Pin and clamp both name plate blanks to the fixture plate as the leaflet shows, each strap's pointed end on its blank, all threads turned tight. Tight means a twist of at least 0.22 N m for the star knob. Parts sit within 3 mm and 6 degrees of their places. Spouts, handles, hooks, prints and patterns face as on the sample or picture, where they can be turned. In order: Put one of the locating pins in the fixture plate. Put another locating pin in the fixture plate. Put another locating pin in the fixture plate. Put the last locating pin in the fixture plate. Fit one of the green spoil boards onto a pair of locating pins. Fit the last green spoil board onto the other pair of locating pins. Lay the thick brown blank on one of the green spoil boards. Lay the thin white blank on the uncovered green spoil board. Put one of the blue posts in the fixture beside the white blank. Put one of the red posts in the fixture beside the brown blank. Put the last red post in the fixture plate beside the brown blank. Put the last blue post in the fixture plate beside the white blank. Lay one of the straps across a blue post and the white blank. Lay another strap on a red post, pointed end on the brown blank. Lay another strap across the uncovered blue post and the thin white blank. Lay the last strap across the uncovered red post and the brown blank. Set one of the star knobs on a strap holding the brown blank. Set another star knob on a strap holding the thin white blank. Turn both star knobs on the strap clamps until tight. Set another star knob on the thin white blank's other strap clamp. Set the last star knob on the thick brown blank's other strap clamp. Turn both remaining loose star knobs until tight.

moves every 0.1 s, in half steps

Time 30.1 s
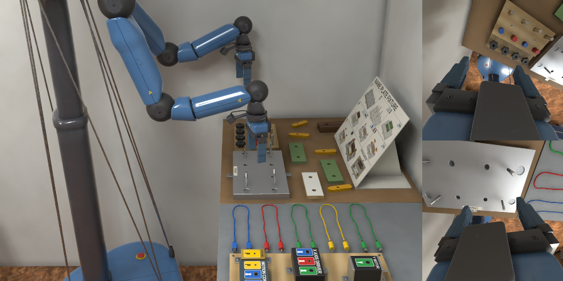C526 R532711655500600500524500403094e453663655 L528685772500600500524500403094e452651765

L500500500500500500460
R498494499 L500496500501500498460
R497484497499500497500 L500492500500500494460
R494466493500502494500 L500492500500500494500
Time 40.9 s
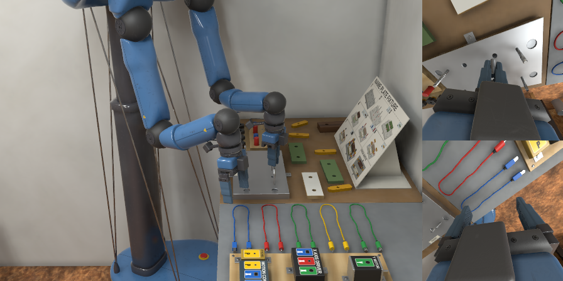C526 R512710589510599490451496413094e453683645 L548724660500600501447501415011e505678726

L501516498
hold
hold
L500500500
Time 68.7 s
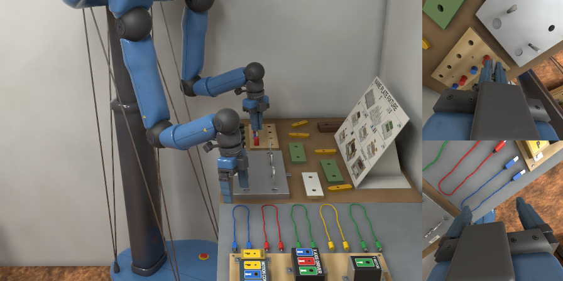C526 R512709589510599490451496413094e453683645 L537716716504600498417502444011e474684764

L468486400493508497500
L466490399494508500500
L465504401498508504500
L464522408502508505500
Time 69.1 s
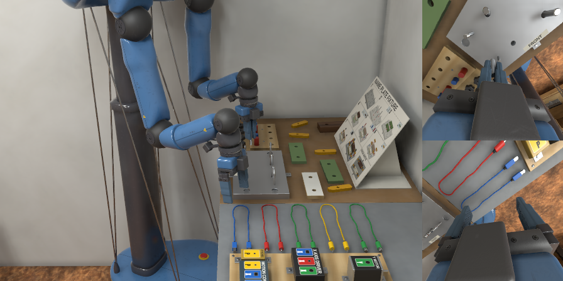C526 R512709589510599490451496413094e453683645 L529716695504600496414501449011e483685760

L471538419506508507500
L475548434507508505500
L484544459
L494532482
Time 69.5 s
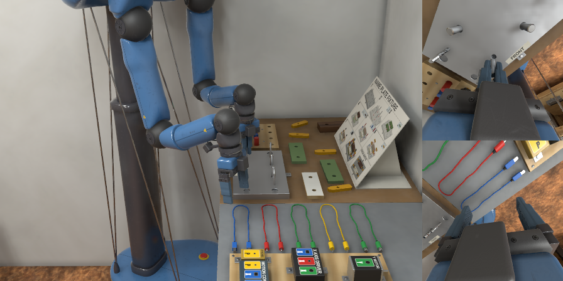C526 R512710588510599490451496413094e453683645 L525725683501600500412501453011e488685752

L500516496
hold
hold
hold
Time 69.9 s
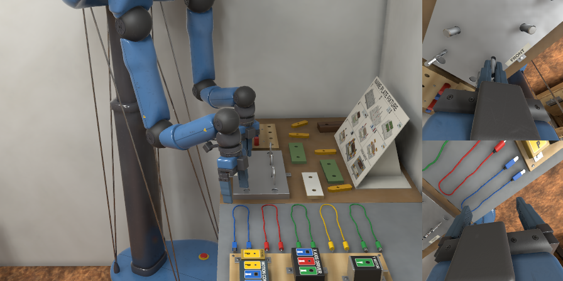C526 R512709589510599490451496413094e453683645 L525726683501600499412501453011e488685752

hold
L498504499501502503500
L497508501
L499510502502500501500
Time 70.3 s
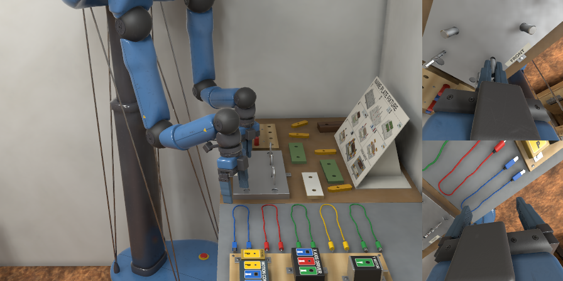C526 R512709589510599490451496413094e453683645 L525728683500600500412500453011e488685752

L500510500
L500508500
L500508500
L500510500
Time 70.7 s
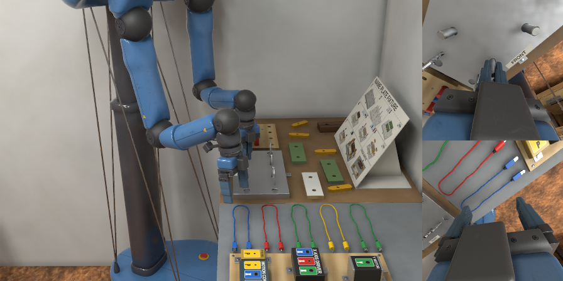C526 R512709589510599490451496413094e453683645 L525730683500600500412500453011e488685752

L500510500
L499512502
L499512502
L500514500
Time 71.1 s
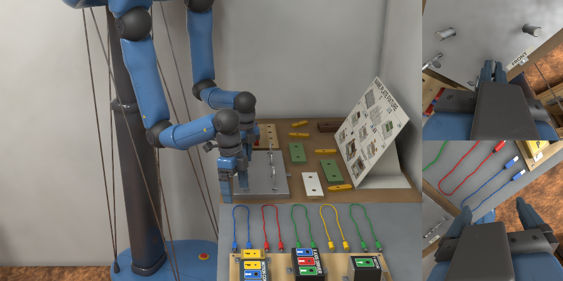C526 R512709589510599490451496413094e453683645 L525731683500600500412500453011e488685753

L500516500
L499516502
L499514502
L499514502
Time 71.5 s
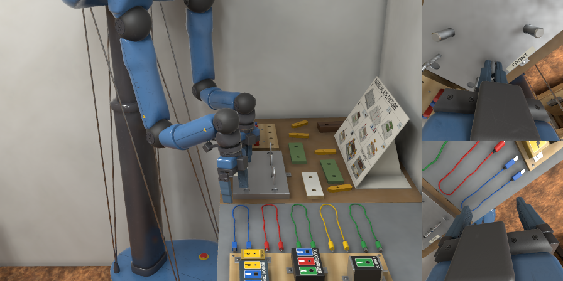C526 R512709589510599490451496413094e453683645 L525732683501600500412500453011e488685753

hold
hold
L499508502502500501513
L499504502
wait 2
